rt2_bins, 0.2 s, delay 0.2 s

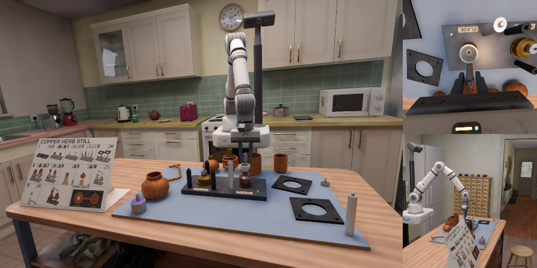R 557 119 124, 0 0 -100, 6 -100 0, 26. Base. Camera 1360 196 402, -93 -30 -20, -29 95 -7

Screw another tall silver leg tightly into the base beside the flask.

0 128 128 129 128 128 106 231 128 128 128
